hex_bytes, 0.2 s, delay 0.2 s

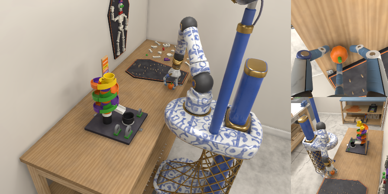R 238 972 1478, -11 99 -1, -35 -3 94, 60, tips 0 -38 146, 33 19 147, -33 19 147. Base. Camera 999, 3 59 80, 100 -5 0

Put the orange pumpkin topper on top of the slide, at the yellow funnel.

800800800800800800ABE8008207FF7E27ED80081E7E3800800800800
